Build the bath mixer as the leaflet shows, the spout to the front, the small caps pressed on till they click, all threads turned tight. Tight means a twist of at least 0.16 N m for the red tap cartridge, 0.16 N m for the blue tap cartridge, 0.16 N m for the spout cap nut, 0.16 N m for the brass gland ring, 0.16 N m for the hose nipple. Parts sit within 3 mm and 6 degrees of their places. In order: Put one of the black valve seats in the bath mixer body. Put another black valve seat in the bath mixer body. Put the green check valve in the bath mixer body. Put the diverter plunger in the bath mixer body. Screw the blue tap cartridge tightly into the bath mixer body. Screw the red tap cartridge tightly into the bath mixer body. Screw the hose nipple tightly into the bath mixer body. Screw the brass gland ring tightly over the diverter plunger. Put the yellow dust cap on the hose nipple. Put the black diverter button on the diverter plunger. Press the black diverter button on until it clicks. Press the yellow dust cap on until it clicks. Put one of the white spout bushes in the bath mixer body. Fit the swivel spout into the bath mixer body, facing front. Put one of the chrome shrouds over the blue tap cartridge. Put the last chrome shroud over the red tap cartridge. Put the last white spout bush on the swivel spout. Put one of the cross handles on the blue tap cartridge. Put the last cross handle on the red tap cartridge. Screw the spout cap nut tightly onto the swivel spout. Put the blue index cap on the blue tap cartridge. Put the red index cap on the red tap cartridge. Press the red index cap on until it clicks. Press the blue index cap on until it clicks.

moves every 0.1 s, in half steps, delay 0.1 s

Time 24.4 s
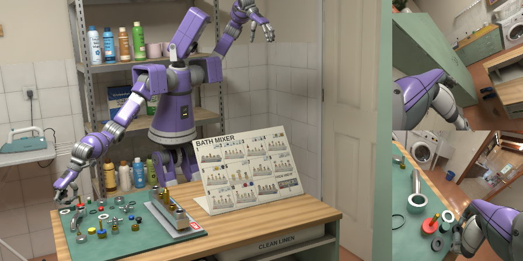C515 R359671648500600500430500429009t518530606i518563607m506544567r490540559e393622740 L579526792500600500436500577096t515512623i521394624m504394625r487393622e552513875

R564438493499490498500
R588458495502488499500
R605478494502486499500m500501498r500501499
R606490493500486500500
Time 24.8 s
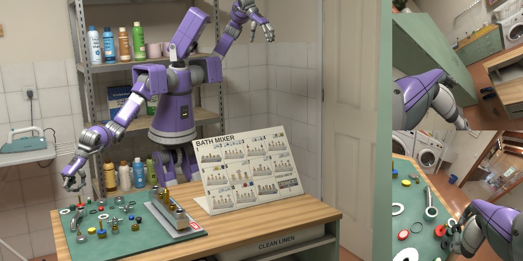C515 R372658647500600500434500425009t518530607i518563607m506544564r490541557e394623740 L579526792500600500436500577096t515512623i521394624m504394625r487393622e552513875

R608494492500486500500
R610494491502484499500
R610494491501484497500
R609494494499484498500
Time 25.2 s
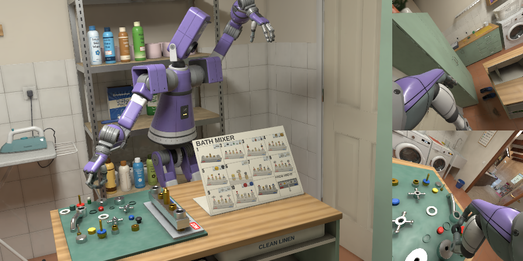C515 R396656645500600500443500418009t518530607i518563607m506545563r490542556e400626738 L579526792500600500436500577096t515512623i521394624m504394625r487393622e552513875

R606494493500484500500i501494498r500501499
R608494492500486500500
R608494492501486497500
R606496493501484497500e543498478
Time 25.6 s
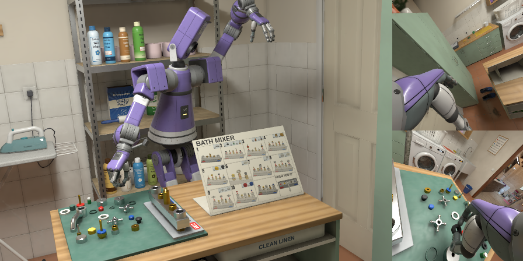C515 R420654644500600500453500412009t518530607i518563608m506545563r490543556e409628734 L579526792500600500436500577096t515512623i521394624m504394625r487393622e552513875

R602496494500486500500e543496478
R593498494500488500500
R575504496500490500500t500504498
R556506496499492498500t500503498i501495498
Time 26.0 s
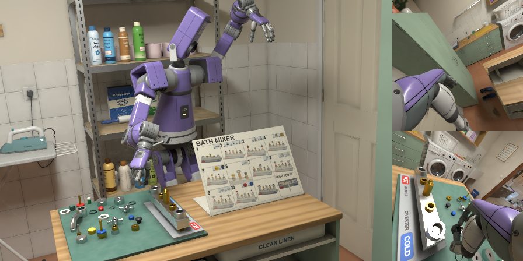C515 R442653642500600500462500408009t518530607i518563608m506545563r490543555e419628730 L579526792500600500436500577096t515512623i521394624m504394625r487393622e552513875

R531508497t500501498i501497499m500500501r500499501
R513510499500498500500m500500502r500499502
Rm500500503r500499503
R500504500i500497499
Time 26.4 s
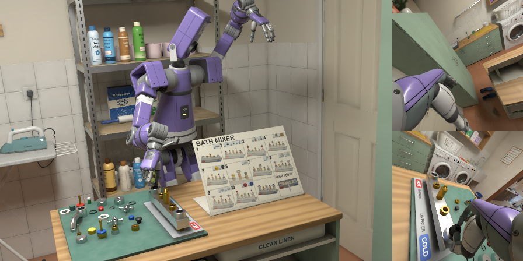C515 R450655641500600500466500406010t518529606i518563608m506545564r490543556e424628729 L579526792500600500436500577096t515512623i521394624m504394625r487393622e552513875

hold
hold
hold
R497504499
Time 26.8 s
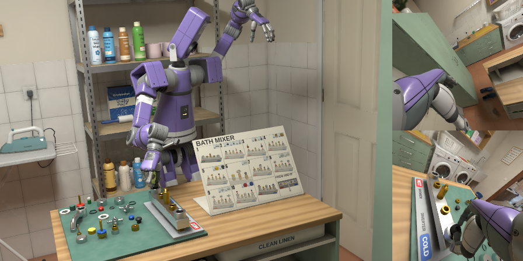C515 R451656642500600500466500406010t518529606i518563608m506545566r490542558e424628729 L579526792500600500436500577096t515512623i521394624m504394625r487393622e552513875

R497508499
R497510499
R498510501
R498508501
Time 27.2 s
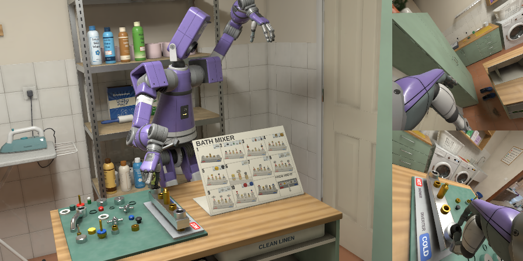C515 R450657641500600500466500406010t518529606i518563608m506545566r490542558e424629729 L579526792500600500436500577096t515512623i521394624m504394625r487393622e552513875

hold
hold
hold
Rt499501500i500498499
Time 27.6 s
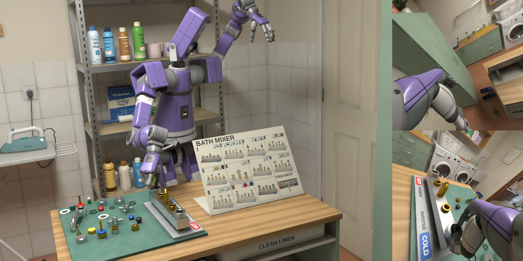C515 R450658642500600500466500406010t518529606i518563608m506545566r490542558e424629730 L579526792500600500436500577096t515512623i521394624m504394625r487393622e552513875

R500500500500498500500t500501500i500500501
Rt500499500i500501500
Rt500498500i500502500
R500496500t500497500i500503500
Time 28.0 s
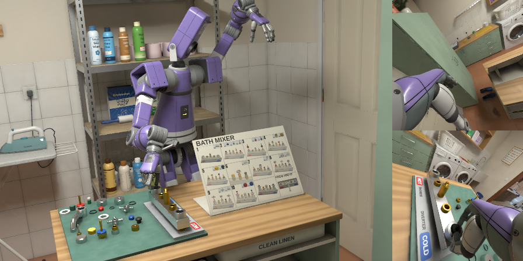C515 R450658642500600500466500406010t518529606i518563608m506545566r490542558e423629730 L579526792500600500436500577096t515512623i521394624m504394625r487393622e552513875

R500492500t500496500i500504500
R500482500t499496500i499506500m500499503r500499503
R496476500502504499500m500499505r500499505
R473486502502512499500m500500506r500499505
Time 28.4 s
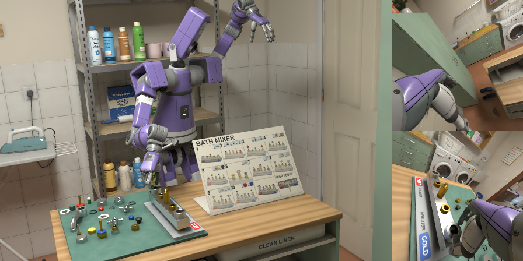C515 R450656642500600500467500406016t518525606i517568608m506544566r490542559e423629729 L579526792500600500436500577096t515512623i521394624m504394625r487393622e552513875

R449500505500520500500m500500505r500499504
R425510508500530500500r500499503
R408510510500538500500m500500502
R396512510501542502500m500500501
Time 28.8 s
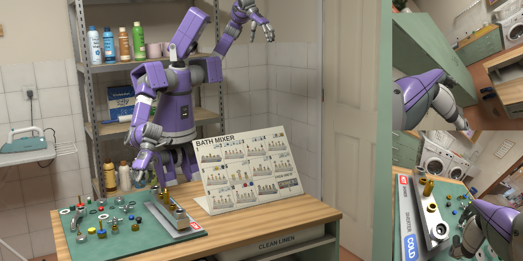C515 R440655643501600500453500412019t517524606i517571608m506544573r490540565e420629730 L579526792500600500436500577096t515512623i521394624m504394625r487393622e552513875

R394512511501544502500
R391512513500544500500
R392512512500544500500
R391512511501546502500
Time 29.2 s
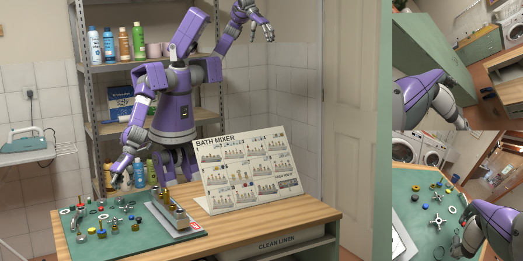C515 R416658646501600500427501432019t517523606i517571608m506544574r490540566e414629733 L579526792500600500436500577096t515512623i521394624m504394625r487393622e552513875

R390512512499546503500
R392512512499544503500e472484493
R392512512501544502500
R394514511500542500500
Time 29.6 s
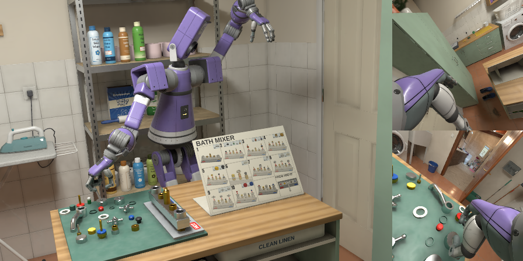C515 R392660648501600500408501461019t517523606i517571608m506544574r490540566e409627733 L580526792500600500436500577096t515512623i521394624m504394625r487393622e552513875

R405516509500538500500
R431526507501528502500
R464532503499516503500
R485528502
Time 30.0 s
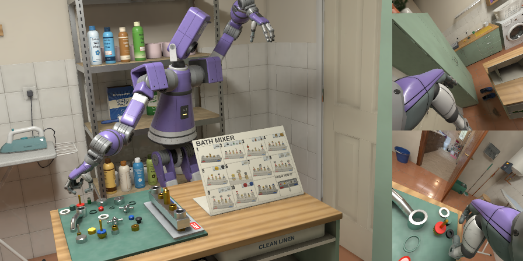C515 R372665651501600500401501488019t517523606i517571608m506544574r490540566e406622729 L579526792500600500436500577096t515512623i521394624m504394625r487393622e552513875

R496516500
R500508500
R502504499500500500500
hold
